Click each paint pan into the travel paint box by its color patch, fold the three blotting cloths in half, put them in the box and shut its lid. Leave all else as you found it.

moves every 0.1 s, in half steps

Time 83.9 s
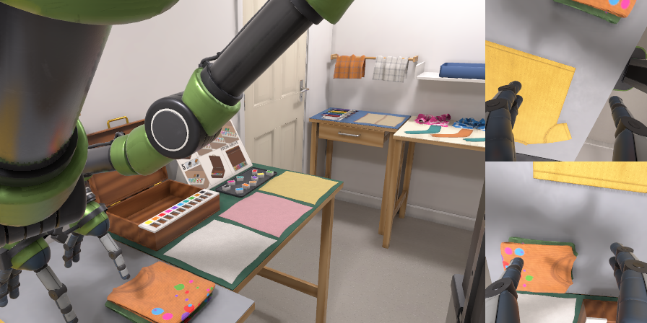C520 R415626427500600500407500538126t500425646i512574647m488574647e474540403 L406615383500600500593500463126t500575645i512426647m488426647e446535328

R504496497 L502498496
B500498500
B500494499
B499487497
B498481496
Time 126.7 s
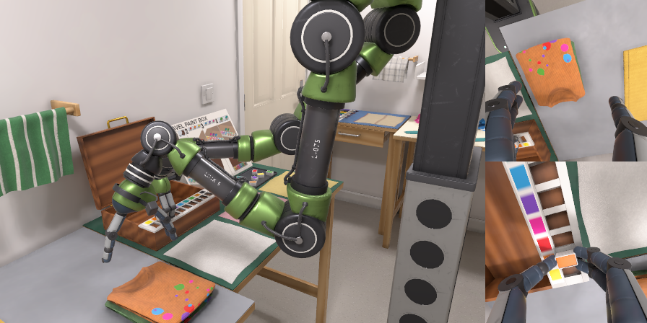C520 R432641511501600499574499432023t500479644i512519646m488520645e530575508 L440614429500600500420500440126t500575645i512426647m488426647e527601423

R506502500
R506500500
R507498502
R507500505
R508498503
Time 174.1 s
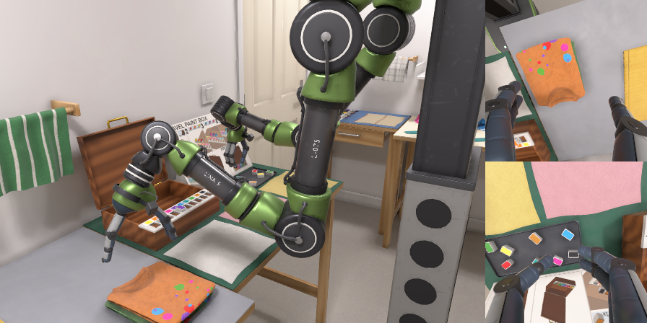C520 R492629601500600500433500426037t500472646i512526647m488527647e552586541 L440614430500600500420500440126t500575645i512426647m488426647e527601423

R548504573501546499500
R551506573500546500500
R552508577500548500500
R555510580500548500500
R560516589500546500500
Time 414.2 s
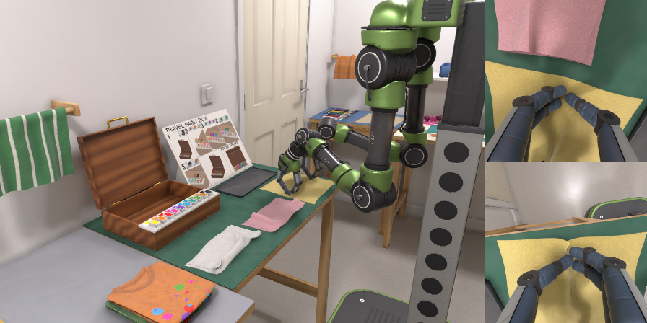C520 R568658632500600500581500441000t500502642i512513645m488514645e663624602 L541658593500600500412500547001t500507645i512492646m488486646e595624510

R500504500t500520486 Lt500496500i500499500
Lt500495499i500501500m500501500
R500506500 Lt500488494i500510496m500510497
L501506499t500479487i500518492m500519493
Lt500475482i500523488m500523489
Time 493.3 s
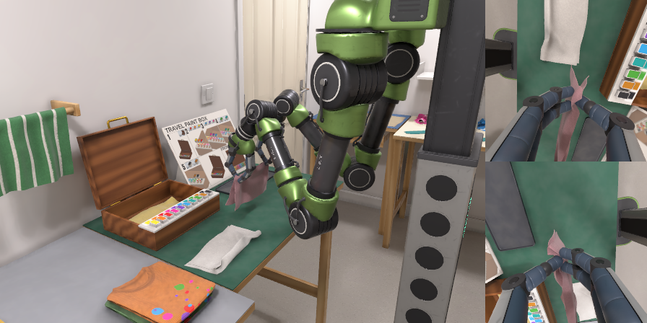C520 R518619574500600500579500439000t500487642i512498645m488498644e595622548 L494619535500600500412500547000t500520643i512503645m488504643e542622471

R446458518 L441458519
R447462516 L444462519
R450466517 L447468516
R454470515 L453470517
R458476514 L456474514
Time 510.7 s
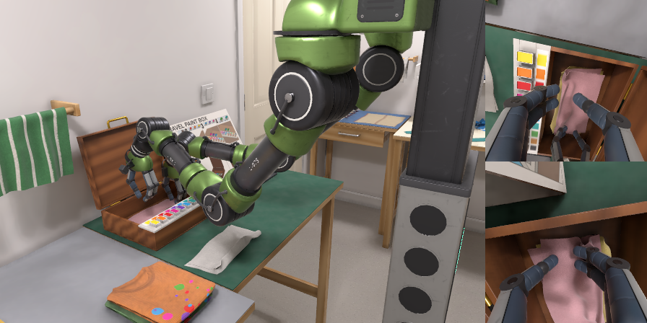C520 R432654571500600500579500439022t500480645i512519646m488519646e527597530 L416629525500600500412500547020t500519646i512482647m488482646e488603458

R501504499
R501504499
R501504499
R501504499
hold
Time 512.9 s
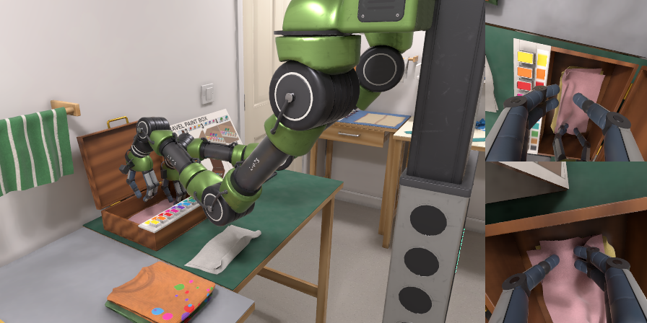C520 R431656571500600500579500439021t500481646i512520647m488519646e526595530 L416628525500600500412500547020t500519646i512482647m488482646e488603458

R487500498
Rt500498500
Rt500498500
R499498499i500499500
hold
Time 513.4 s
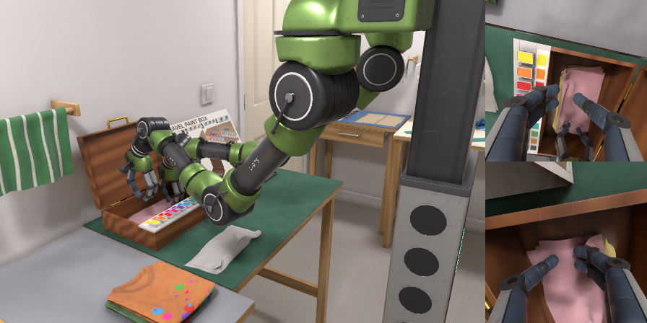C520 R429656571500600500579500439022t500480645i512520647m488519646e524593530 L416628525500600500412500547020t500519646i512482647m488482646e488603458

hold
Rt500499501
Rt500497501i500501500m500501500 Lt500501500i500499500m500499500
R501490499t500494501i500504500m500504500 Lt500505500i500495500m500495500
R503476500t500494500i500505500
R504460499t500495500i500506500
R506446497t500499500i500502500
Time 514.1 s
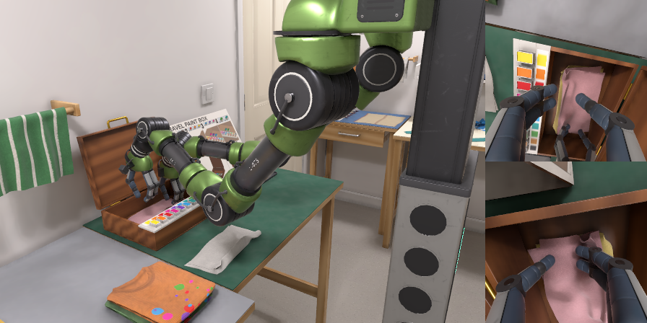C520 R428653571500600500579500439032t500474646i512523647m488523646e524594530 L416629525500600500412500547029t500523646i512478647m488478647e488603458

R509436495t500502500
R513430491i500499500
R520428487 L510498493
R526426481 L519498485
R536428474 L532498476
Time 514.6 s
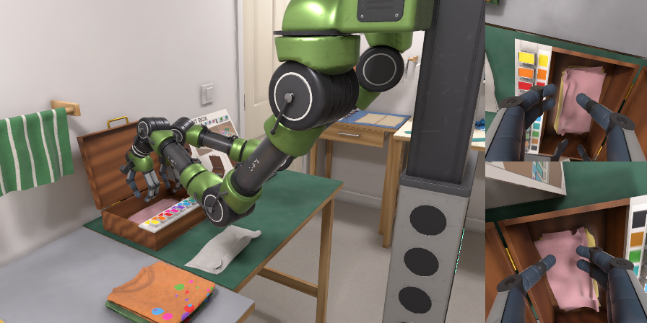C520 R430641569500600500579500439030t500476646i512523647m488523646e526596529 L417628524500600500412500547030t500524646i512477647m488477647e489604457

R547432465 L541498468
R557446455 L548500461
R566458447 L553500457
R576474441 L555500454
R583486437 L560502450
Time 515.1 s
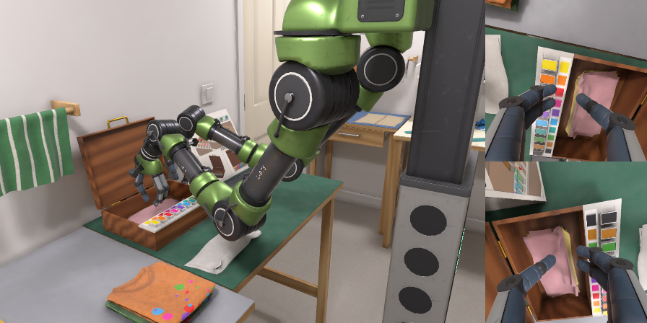C520 R442629560499600500579501439030t500476646i512523647m488523646e534604525 L426628516500600500412500547030t500524646i512477647m488477647e495610451

R586498431 L563504447
R589506428 L566506444
R590512427 L567508440
R590516427 L569510439
R588516430 L569514436
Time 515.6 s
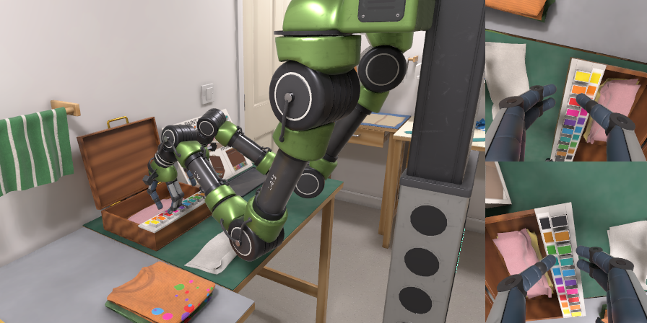C520 R460630546499600500579501439030t500476646i512523647m488523646e549614517 L439630505500600500412500547030t500524646i512477647m488477647e505617441

R586518431 L570516435
R583518434 L570518432
R580518434 L572518433
R580518436 L572520433
R580520436 L573520435
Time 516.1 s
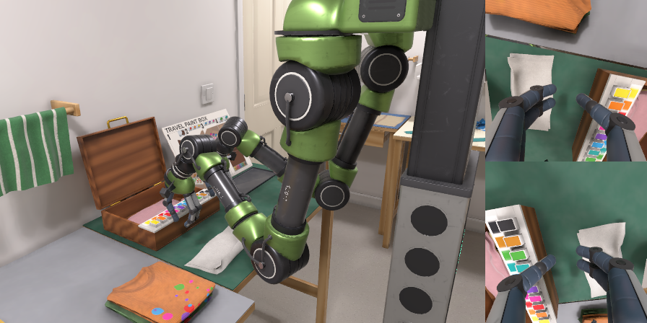C520 R477633532499600500579501439030t500476646i512523647m488523646e565621510 L453634491500600500412500547030t500524646i512477647m488477647e518623428

R579522438 L572522436
R577524439 L572522439
R573526443 L569526442
R570530449 L566528447
R563532453 L560532453500500500500
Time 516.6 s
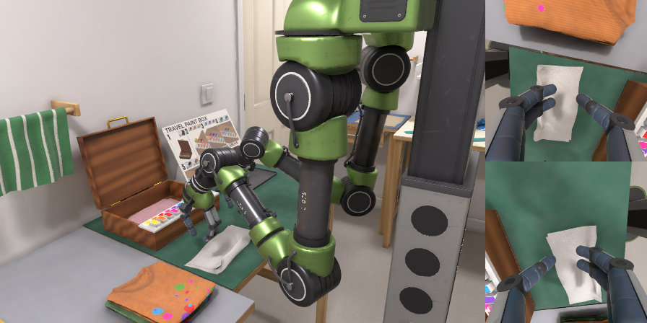C520 R492638520499600500579500439030t500476646i512523647m488523646e582624507 L467639479500600500412500547030t500524646i512477647m488477647e531624412

R557536458 L554536458
R548540464 L547540465
R541544470 L538544470
R533544477 L532542476
R529544481 L526540481
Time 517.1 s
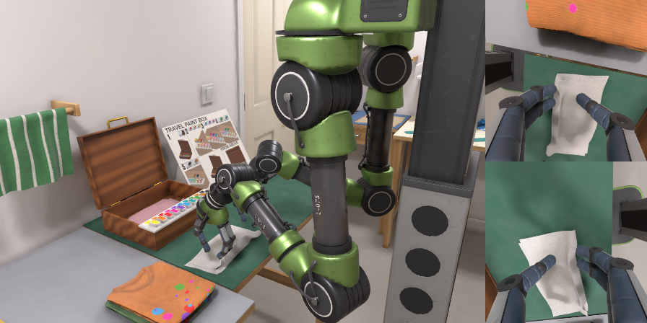C520 R501647512500600500579500439030t500476646i512523647m488523646e595624507 L477647472500600500412500547030t500524646i512477647m488477647e541622399

R520534487 L519530488
L513518493
hold
hold
R501500499
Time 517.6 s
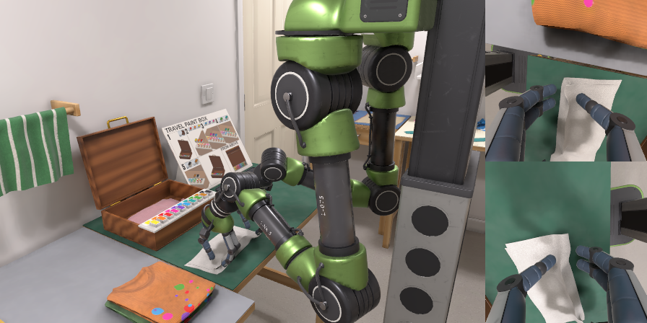C520 R504651511500600500579500439030t500476646i512523647m488523646e599624508 L479651470500600500412500547030t500524646i512477647m488477647e543621396

hold
hold
hold
L500500500
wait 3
R501502501 L501504501
R501508501 L504508502
R501514501 L504514502
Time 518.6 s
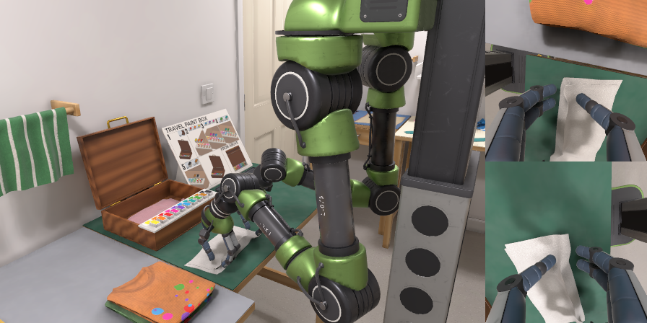C520 R504652511500600500579500439030t500476646i512523647m488523646e599624508 L479652470500600500412500547030t500524646i512477647m488477647e543621396

R501516501 L504516502
R501518501 L504518502
R501518501 L504518502
R503516500 L503516500
R503514500 L503514500
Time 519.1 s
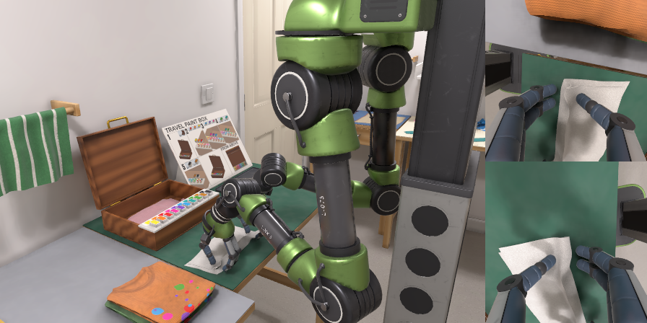C520 R504656511500600500579500439030t500476646i512523647m488523646e600624508 L479656471500600500412500547030t500524646i512477647m488477647e544621395

hold
hold
hold
L500500500
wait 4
R500500500
hold
hold
hold
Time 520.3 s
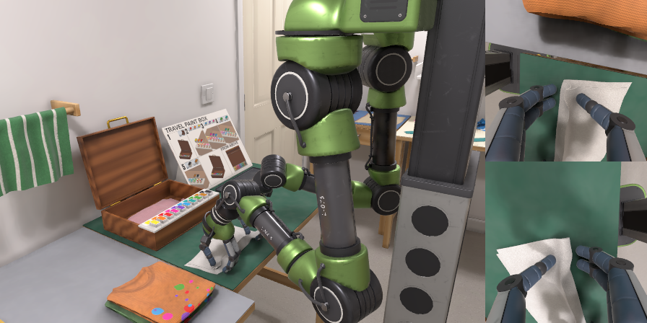C520 R504657511500600500579500439030t500476646i512523647m488523646e601624508 L479657471500600500412500547030t500524646i512477647m488477647e544621394

R503500500
R503504500 L501502499
R503506500 L501506499
R501508499 L501508499
R500508500 L501510499
R501510499 L501508499
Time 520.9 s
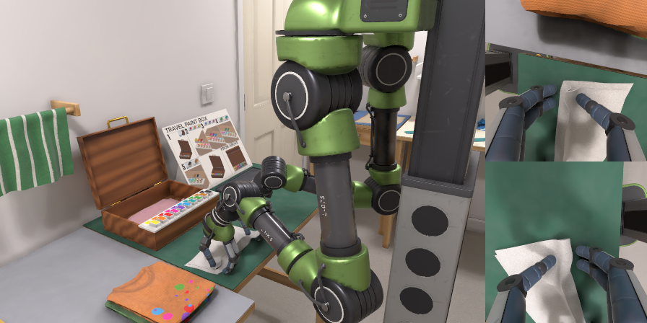C520 R504658511500600500579500439030t500476645i512523647m488523646e601624508 L479658471500600500412500547029t500523645i512477647m488477647e544621394

L503508500
Lt500501500
R501506499 L501506499
L501504499499500499500
Lt500501501
Rt500499501
hold
Rt500498501
Lt500502501
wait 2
Rt500504500i500495500m500495500 Lt500496500i500505500m500505500
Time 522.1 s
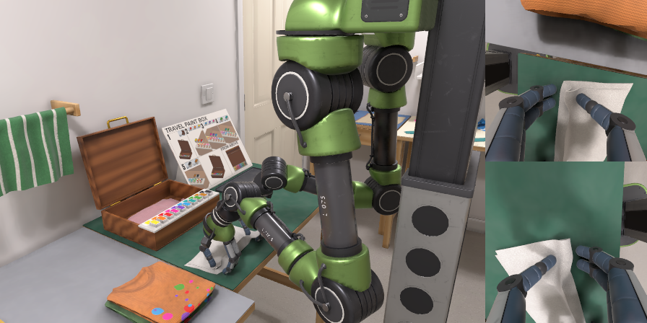C520 R504658511499600500579501439030t500476645i512523647m488523646e601624508 L479658471499600500412499547030t500524645i512477647m488477647e544621394

Rt500505500
R501504499i500495500 Lt500495500i500505500m500505500
Rt500499500i500495500m500495500 Lt500501500i500505500m500505500
Rt500499500i500495500m500495500 Lt500501500i500505500m500505500
Ri500495500m500495500 Li500505500m500505500
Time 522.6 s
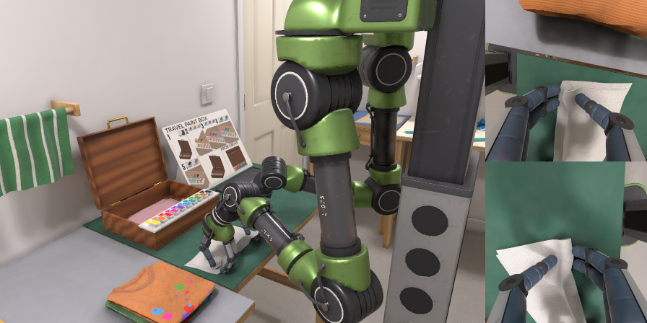C520 R504658511499600500579501439022t500478645i512516647m488516647e601624508 L479658471499600500412499547021t500522645i512484647m488484647e544621394

Ri500495500m500495500 Li500505500m500505500
Ri500495500m500495500 Li500505500m500505500
R501506499i500494500m500495500 Li500506500m500505500
Ri500494500m500495500 Li500506500m500505500
Ri500494500m500495500 Li500506500m500505500
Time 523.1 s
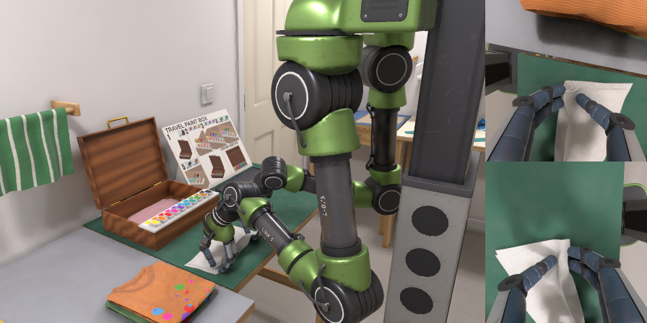C520 R504658511499600500579501439015t500477645i512510647m488509647e601624508 L479658471499600500412499547015t500523645i512492647m488491647e544621394

Ri500494500m500495500 Li500506500m500505500
Ri500493499m500495500 L503506500i500506500m500505500
Ri500498499m500495500 Li500505499m500506499
Rm500495500 Li500502499m500502499
R501504499t500511496i500490495m500493496 L501506499t500488496i500509495m500509495
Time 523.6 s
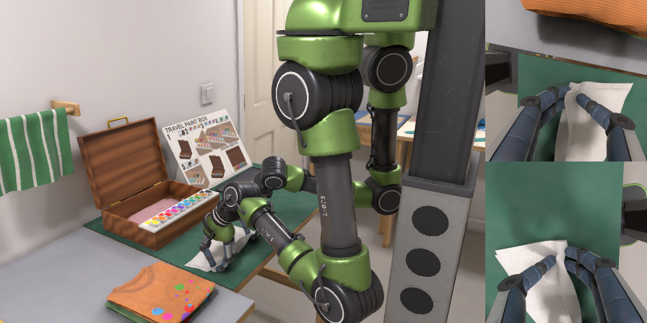C520 R504658511499600500579501439011t500477645i512506647m488503647e601624508 L479658471499600500412499547009t500523645i512498647m488497647e544621394

Rt500522491i500482491m500486491 Lt500478491i500516491m500515491
R503504500t500529486i500476487m500481488 Lt500471486i500520487m500520488
R503504500t500522489m500484490 Lt500474488i500518489m500517490
Ri500484491
R500506500i500484491 Lt500476489
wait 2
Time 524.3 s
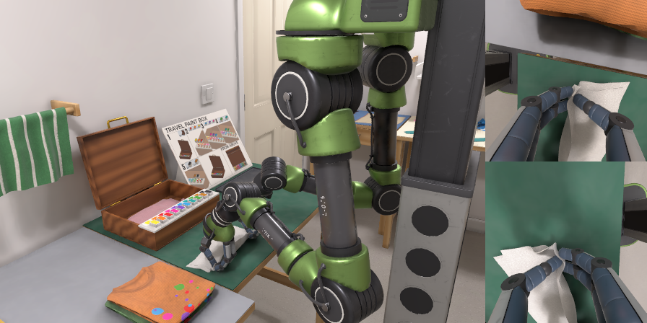C520 R504658511500600500579500439000t500486642i512498643m488499644e601624508 L479658471500600500412500547000t500519643i512502644m488500644e544621394

R503504500 L501506499
hold
hold
R501506501
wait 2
R500490500501502499500 L501490499
R500474500 L500474500500500500500
R497456503 L496456504
R496444504501500501500 L493442507
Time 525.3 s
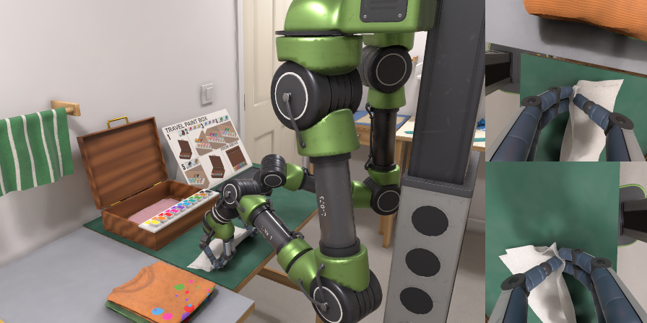C520 R504655511500600501579500438000t500486642i512498643m488499644e600624508 L479655471500600500412500547000t500518643i512502644m488501644e543621395

R491434508 L490434510501500501500
R487430512 L485430514
R482426516501500501500 L479428519
R475424520 L474424525500500503500
R471424524 L469424529
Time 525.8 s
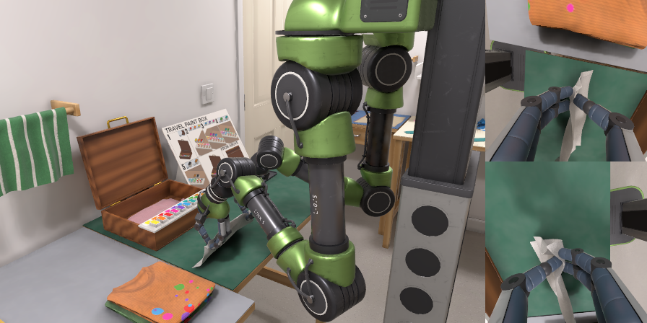C520 R501641514499600501579502439000t500486642i512497643m488499644e592624507 L476641474499600501412498547000t500518643i512502644m488501644e538623403

R465424530 L465424533
R460426537501500501500 L459426538
R456428541 L453430541
R452432545 L449434545501500501500
R447438546501500501500 L446438548
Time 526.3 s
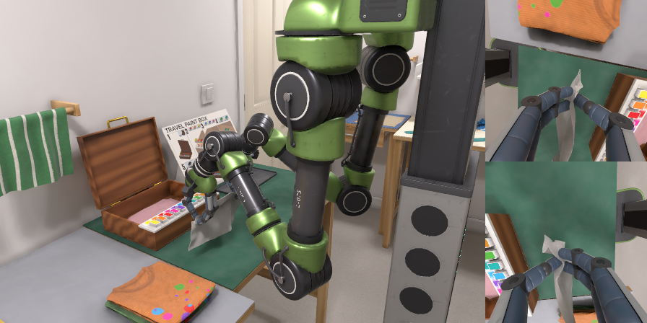C520 R492626522498600502579503438000t500486642i512497643m488499644e575623507 L467626482498600501412498547000t500518643i512502644m488501644e525624420

R444444549 L443444550
R443448550 L441450552501500501500
R441454552503502503500 L441456552
R442460549 L441462552503500503500
R443466547 L444466549
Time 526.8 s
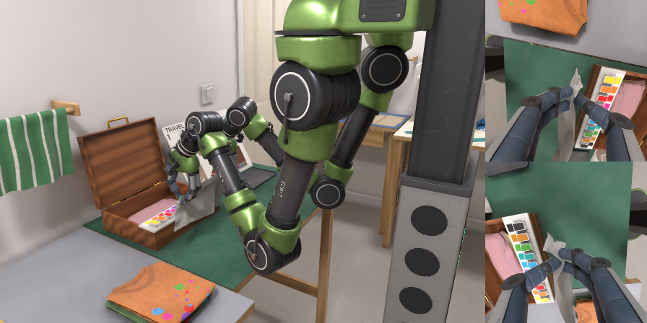C520 R480616532497600503578504438000t500486642i512497643m488499644e559619511 L454616493497600502412497547000t500518643i512502644m488501644e512620436

R446472548 L446472548
R449476545 L447476543
R453480541 L450480541
R458484537 L458484537500500503500
R463486531 L465486533
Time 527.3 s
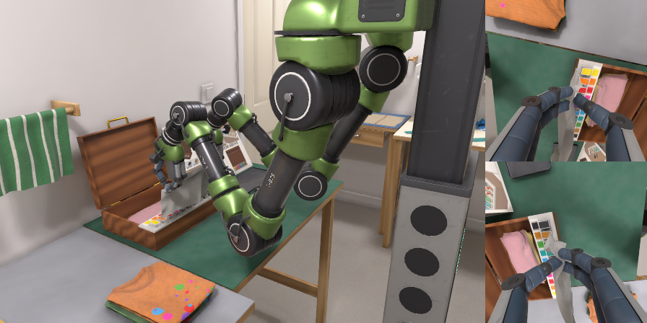C520 R470612541497600503578504438000t500486642i512497643m488499644e547614516 L444612502497600502412496547000t500518643i512502644m488501644e503615445

R477490522 L478490520
L490494510
hold
hold
hold
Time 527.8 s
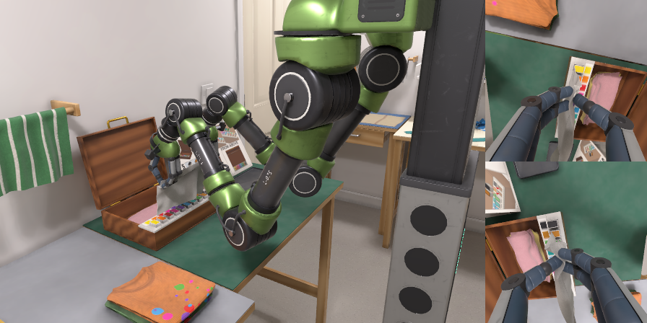C520 R466610544497600503578504438000t500486642i512497643m488499644e545612517 L440611505496600502412495547000t500518643i512502644m488501644e501614448

hold
hold
hold
hold
hold
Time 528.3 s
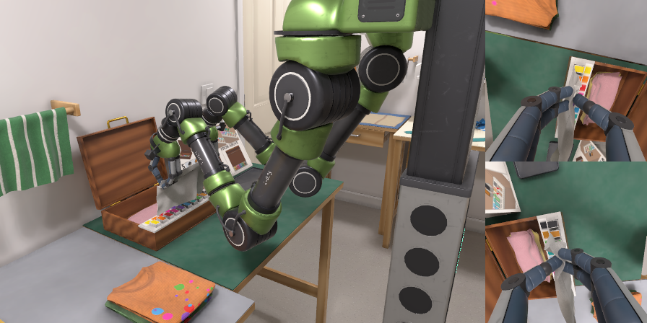C520 R466610544497600503578505438000t500486642i512497643m488499644e545612517 L440611505496600502412495547000t500518643i512502644m488501644e501614447

hold
hold
hold
hold
R493498507500498503500 L493498504501500501500
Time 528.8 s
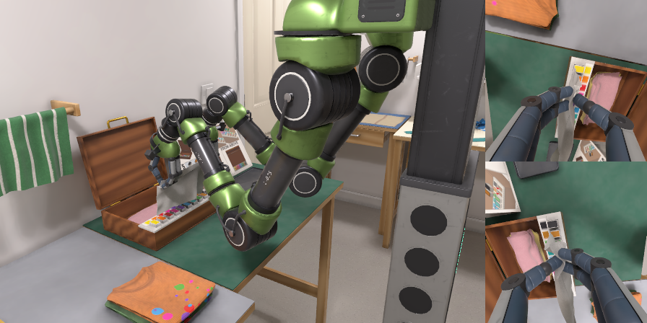C520 R466610544497600503578505438000t500486642i512497643m488499644e545612517 L440611505496600502412495547000t500518643i512502644m488501644e501614447

R484496515500498506500 L483496511
R475496523501498507500 L472496517503500503500
R468494527503498506500 L467494523504500504500
R462494530503498506500 L462494527
R458492531504500504500 L458494531504500504500
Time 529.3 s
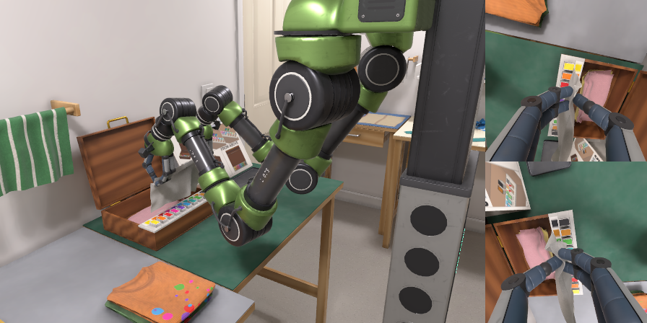C520 R459610549493600504579508439000t500486642i512497643m488499644e542611519 L434610509494600504412493547000t500518643i512502644m488501643e498612450

R455494534503500506500 L454494532504500504500
R452494536503500506500 L451494535503500506500
R449496539503500506500 L448496538503498506500
R446496542504500504500 L446498542503500506500
R443500542504500504500 L443500542504500504500
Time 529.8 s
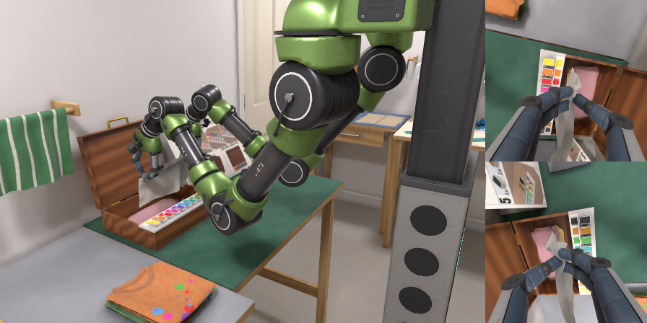C520 R448609557490599506579511440000t500486642i512497643m488499644e536606523 L423610518491599506412489546000t500518643i512502644m488501643e492607455

R442502543503500506500 L442502543504500504500
R440506542503500506500 L440506542504500504500
R440510542503500506500 L439510540503500506500
R439514540503500506500 L439516540504500507500
R441518539504500507500 L439520537
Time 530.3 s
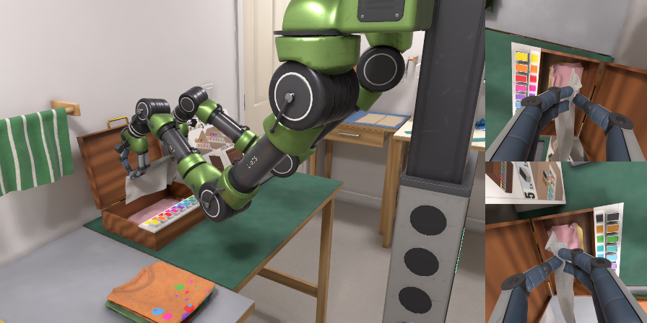C520 R437611566488599507579514440000t500486642i512497643m488499644e530600527 L412611526489599507412486546000t500518643i512502644m488501643e486601459

R443526536504500507500 L443526536504500507500
R449532533504500507500 L448532532504500507500
R454538529504500507500 L454538529505500509500
R458540525504500507500 L458540525507500507500
R462540524504500507500 L462540524
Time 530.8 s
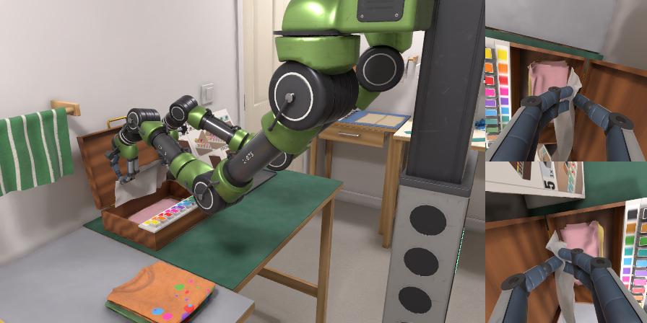C520 R426618573484598510578519440000t500486642i512497643m488499644e526595529 L400618533484598510413481546000t500518643i512502644m488501643e482597462

R464540523 L464540523504500504500
R468538521 L468538519
R472536517 L472536517
R478532515 L477532513
R484528509 L484530509
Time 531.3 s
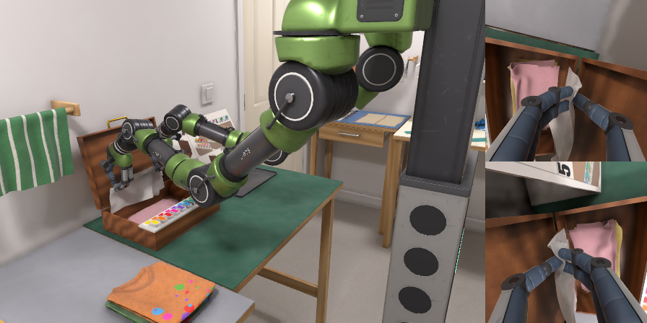C520 R418626577482598511578521440000t500486642i512497643m488499644e523592531 L393627538483598512413480545000t500518643i512502644m488501643e479593464

R494528505 L493528504
R503528500 L501528499500500500500
R514528492500502497500 L516528491497500497500
R525526485497502494500 L526526484495500494500
R533524477493500490500 L535524479493500490500
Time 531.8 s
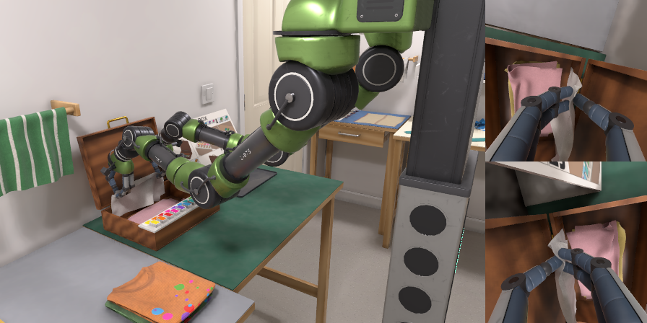C520 R420632577484598510577519440000t500486642i512497643m488499644e523592531 L395633537485598510413482546000t500518643i512502644m488501643e480594463

R541524473491500487500 L539524475492500488500
R543526473489500485500 L543526473492500486500
R545528472491500484500 L545528472491500484500
R545532472489500483500 L546532471489500483500
R545534472488500481500 L544534470488500481500
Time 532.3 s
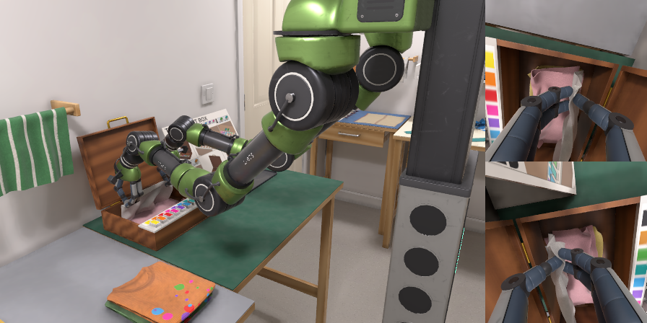C520 R428639571494600503579506439000t500486642i512497643m488499644e526596529 L403639531495600504412494547000t500518643i512502645m488501643e483598461

R543534473488500481500 L541534473488500481500
R541536476489500483500 L539534475489500483500
R536534477491500484500 L538534476489500483500
R532532479491500484500 L535532479489500485500
R529528481491500484500 L529530481489500485500
